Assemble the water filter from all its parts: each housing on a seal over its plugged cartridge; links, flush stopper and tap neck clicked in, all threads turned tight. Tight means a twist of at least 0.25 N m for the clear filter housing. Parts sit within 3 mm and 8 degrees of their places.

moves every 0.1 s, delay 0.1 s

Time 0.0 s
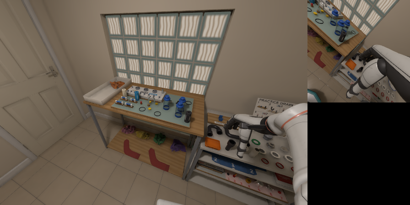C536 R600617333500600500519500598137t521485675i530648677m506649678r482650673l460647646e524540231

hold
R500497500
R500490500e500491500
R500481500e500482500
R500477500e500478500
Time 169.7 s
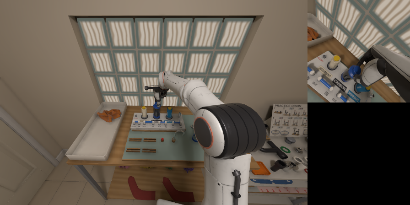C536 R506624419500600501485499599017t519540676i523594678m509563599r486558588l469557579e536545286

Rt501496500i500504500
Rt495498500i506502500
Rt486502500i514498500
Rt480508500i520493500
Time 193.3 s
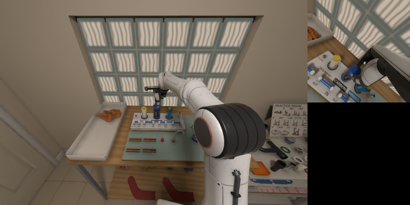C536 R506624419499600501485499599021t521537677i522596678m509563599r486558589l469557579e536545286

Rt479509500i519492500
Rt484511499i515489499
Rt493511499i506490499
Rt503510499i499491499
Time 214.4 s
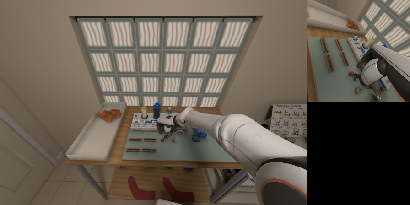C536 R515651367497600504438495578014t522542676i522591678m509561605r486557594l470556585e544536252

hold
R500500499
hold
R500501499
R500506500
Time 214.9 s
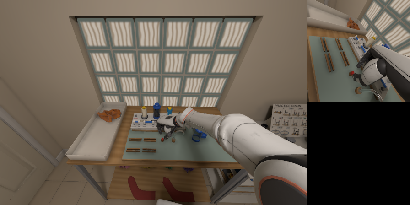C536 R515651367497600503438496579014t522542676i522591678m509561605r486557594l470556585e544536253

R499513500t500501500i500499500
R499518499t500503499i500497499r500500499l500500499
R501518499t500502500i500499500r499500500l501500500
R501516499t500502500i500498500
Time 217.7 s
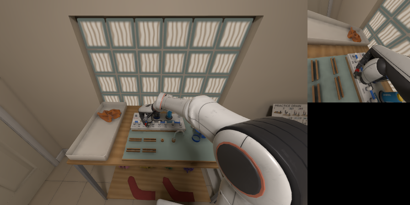C536 R483641384498600503432497574002t521551676i522583677m509564589r485561579l469560572e538539270

R471497544501497502500
R475500547501497502500
R479503549501496501500
R481506548502496501500
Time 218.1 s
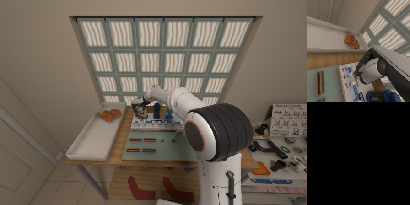C536 R471639400498600502429497570002t521551676i522583677m509564589r485561579l469560572e530547289

R483510543502497502500
R489516529
R496520513
R500512503
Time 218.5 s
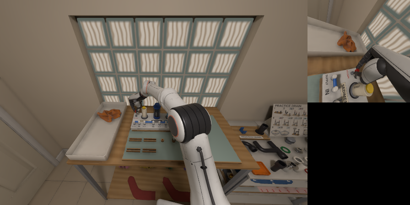C536 R462644420497600502425497566002t521551676i522583677m509564589r485561579l469560572e525560305

hold
hold
hold
R501505498
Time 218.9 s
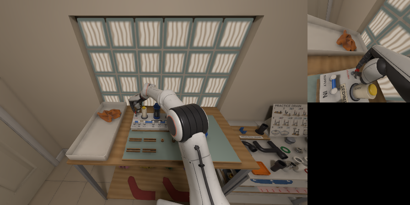C536 R461648422496600503425495566002t521551676i522583677m509564589r485561579l469560572e524561306

R501510496500500501500
R501512497
R501509499
R501505498499501500500i502489497
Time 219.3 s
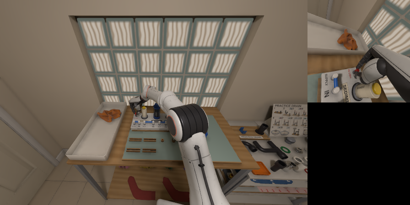C536 R461651421496600503425495566002t521551676i522583677m509564589r485561579l469560572e524561307

hold
R501499499500500500500
hold
Rt501507498i501491497
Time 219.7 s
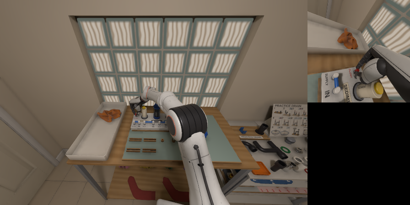C536 R461653421496600502426495567002t521551676i523583678m509564589r485561579l469560572e524562307

R501500498t500502499i500497499
Rt500499500i500501500
Rt500499500i500502500
R501499499t500498500i500502500
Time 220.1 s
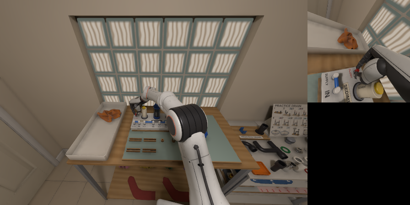C536 R461653421495600502426495567003t521550676i523583678m509564589r485561579l469560572e524562307

Rt500498500i499502500
R500497499t500497500i499503500
Ri500502500
Rt501497500i500502500m500497505r500500504l501498505
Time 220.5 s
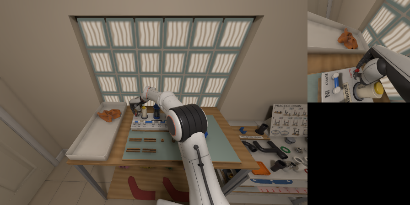C536 R461653421496600502426495567007t521548676i522586678m509564590r485561579l469560572e524562307

Rt501497501i500502500m500499505r500498505l500498504
Ri499502500m500499510r501497510l500497508
R501497499t500498501m500500507r501499506l500499503
R500486500m499500504r500500505l502497505
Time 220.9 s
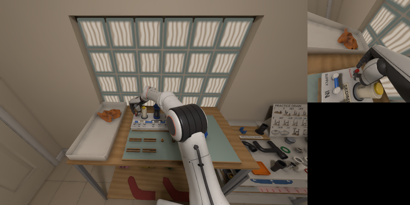C536 R461653421496600502426495567011t522544676i522590678m510562597r486558587l469557578e524562307

R499476502m499500503r500500503l502498504
R492481510499500498500m499500503r499500503
R486495516498500496500m500500503r500500503l500500502
R489507512498500496500m500500503r500499502l500501502
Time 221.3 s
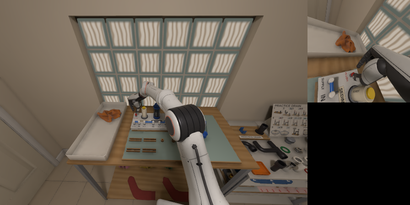C536 R459646424498600501426497567012t521543677i522590678m509562601r486558592l470555583e523563308

R496509503m500500503
R501509499m500500503r500499501
R502512499m499500502
R501517499i500499500
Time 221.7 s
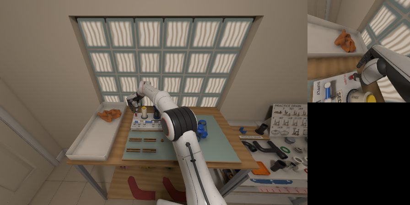C536 R457648427500600500426500567011t522544676i522590678m509561605r486557594l470556585e520568313

R501521499
R501525498t499500500i501500500
R501529498
Rt499499501
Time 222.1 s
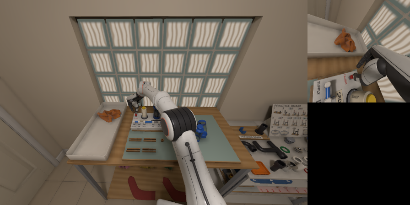C536 R457649427501600500426501568010t522544676i523590678m508561605r486557594l470556585e520569314

R500529499
Rm499500500
Rt498497502
R500527499
R500518499m499500500
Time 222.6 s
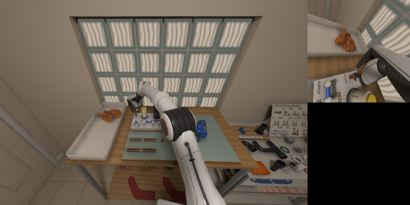C536 R457649427501600499426502568010t522545675i523590678m507561605r486557594l470556585e520570314

R500505500t498496502i501500500
R500487500502499502500t499495502m498500500
R502467499t499495502
R509450495t500499500i501501500
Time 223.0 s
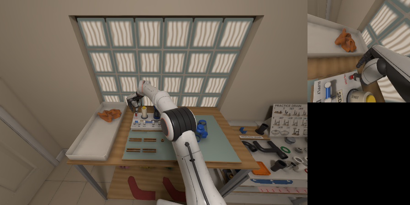C536 R457647426501600499426502567012t520542677i524590678m507562605r486557594l470556585e520569312

R518451491t501501499i501502500m499500500
R530464485500502500500i501502500m499500500
R541477480500504500500t501499499i501503500m499500500
R546482478500504500500m499500500
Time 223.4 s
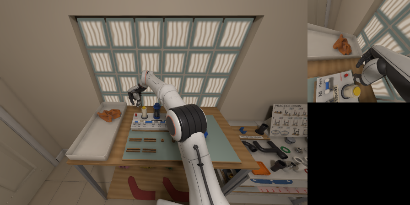C536 R465628423500600501427500568013t521542677i526590678m505562606r486557594l470556585e525560306

R547482477499504500500t500498500i500503500m499500500
R547483477499504500500i500502500m499500500
R547484477499504499500t500498500i500502500m499500500
R547485477498503499500m498500500
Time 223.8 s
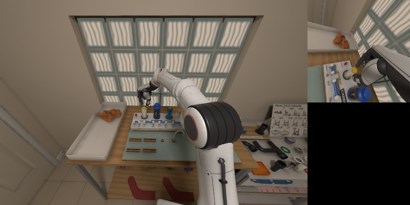C536 R485621414499600502431498573016t521540677i527592678m504562606r486557594l470556585e534548292

R547487477498503499500t500498500i500503500
R548490477499504499500i500502500
R548492477499504499500t500498500i500503500
R549494477499504499500i500502500m499500500
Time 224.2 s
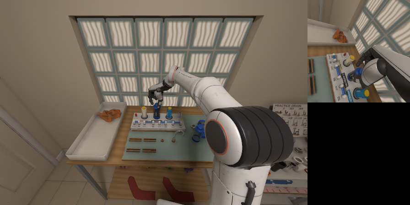C536 R505615404499600501436498576019t521538677i528594678m503562606r486557594l470556585e541542279

R549496477499504499500t500497500i500503500m498500500
R549499476499503499500i501502500
R549501476498503499500t500498500i500502500
R549504477498504499500i500501500m499500500
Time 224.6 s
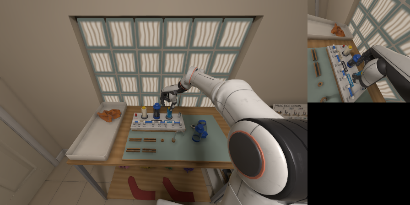C536 R526614395499600502440498580023t521536677i529598678m502562605r486557594l470556585e545538268

R549506477499504499500t501498500i500502500m498500500
R548509477499504499500i500501500
R548510477499504499500t501497500i500502500
R548511478499504499500t500498500
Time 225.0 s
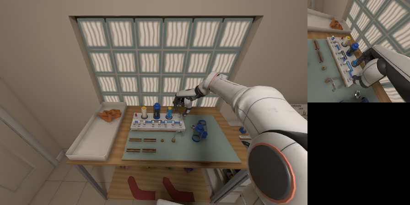C536 R547616385499600502445498584026t521534677i530600678m501561606r486557594l470556585e546537260

R549511477499504499500t500498500i499502500r499500500
R547511477498504499500i499501500
R544511479498503499500t500499500m500501500
R532515485499502499500
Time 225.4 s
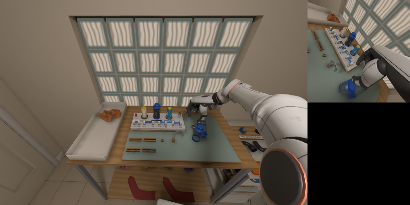C536 R568621375499600501450499587029t521532677i530602678m501561605r485557594l470556585e547537256

R518517492
R507511497
hold
R500500499r499500500
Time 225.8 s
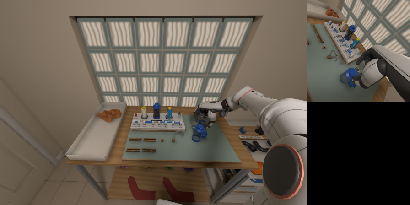C536 R577627371499600501452499588030t521531677i530603678m501561605r485557594l470556585e549537257

hold
hold
Rm499500500
R499499500
hold
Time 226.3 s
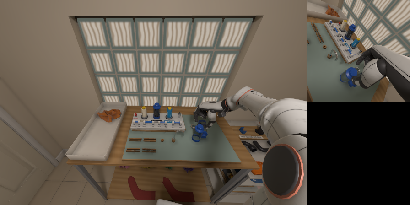C536 R577627371500600500452500588030t521531677i530603678m501561605r484557594l469556585e549537257

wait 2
Rt500498501i502501501m498500501r499500500
Rt500489502i502512502m498501511r499500504l501499501
Rt500473502i507529502m499516544r499502535l503496518
Rt501465500i507535500m498556567r497538571l499513553
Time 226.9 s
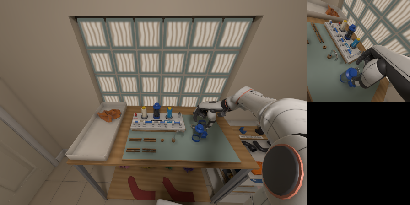C536 R577627371500600500452500588039t521525678i532610680m501560611r483557597l469555586e549537257

Rt500467498i503532497m500582559r498577572l492556567
Rt500477496i499518496m493560527r496591542l487585544
Ri496508497m500532504r498561509l492572511
Ri497503499m501515499r500522498l498538493
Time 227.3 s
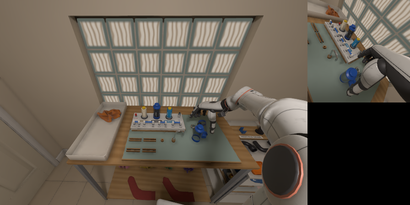C536 R577627371500600500452500588134t521487676i536647677m500637678r480636675l460620655e549537257

Ri497501500m499510500r501507499l501517493
Rm499506500
Ri498499500m502502500r501502500
Ri498500500m503497500
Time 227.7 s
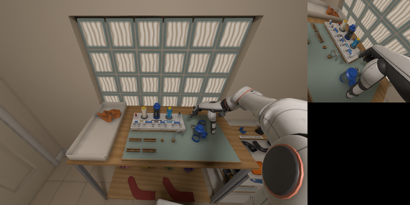C536 R577627371500600500452500588137t521484675i532649677m499649678r480649673l460645647e549537257

Ri496500499m502469497r501482501l500498501
Ri493500499m503430473r501439489l503464508
Ri492500499m504421440r503411449l508422489
Rm505447435r504431427l510415451
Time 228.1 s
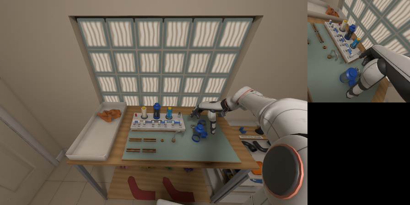C536 R577627371500600500452500588117t521484675i526648676m502596664r481607670l462623655e549537257

Rm502481456r502469440l506451432
Rl501487450
Rm501500495r501500494l501501482
Ri499500500r501500497l501501495
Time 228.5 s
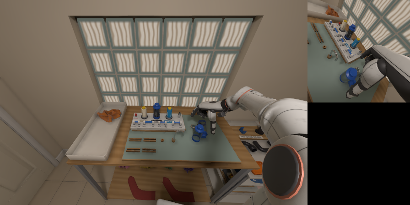C536 R577627371500600500452500588100t521484675i522649676m507562607r485556600l469555588e549537257

Rr501500497
Rt500509501i499489502r500501494l500501497
Rt500514501i500483502m501500500r500501496
Rt500516501i500482502
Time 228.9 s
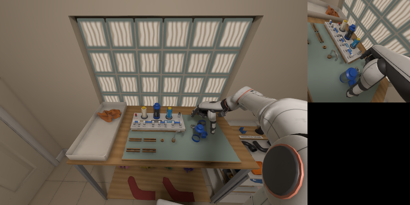C536 R577627371500600500452500588093t522489676i521643677m508562606r486557595l470555585e549537257

Rt500513500i500486500
Rt500514500i500487500
Rt500514500i500488500
Rt500514500i500487500
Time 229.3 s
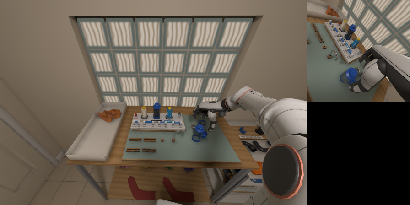C536 R577627371500600500452500588064t522507676i522622678m509562606r486557594l470555585e549537257

Rt500512500i500488500
Rt500511500i500488500
Rt500510500i500489500
Rt500509500i500495500
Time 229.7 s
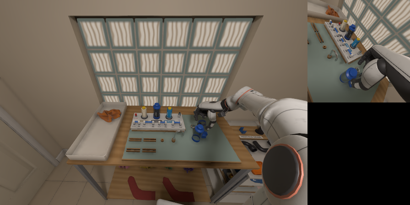C536 R577627371500600500452500588041t522523676i522607678m509562606r486557594l470555585e549537257

Rt500498500i500499500
Rt501509499i501488498m500500498r500500498l500500498
Rt500501500i500498500m500500499r500500499l501500500
Rt500508499i500493499l501500500
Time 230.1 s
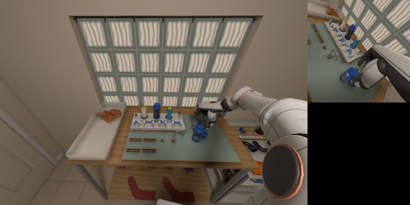C536 R577627371500600500452500588030t522529676i522599677m509562605r486557593l470555584e549537257

Rt501522496i502481496m500500497r500501497l501501498
Rt500500501i499503501m500500501r500500501l500500501
Ri499508501r500500501l500500501
hold
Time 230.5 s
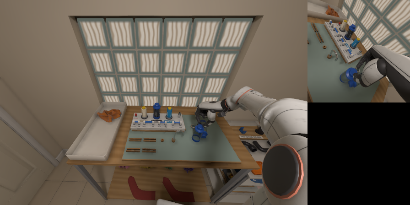C536 R577627371500600500452500588016t522540675i523592677m509562604r486557593l470556584e549537257

hold
hold
R500501499
R500508499
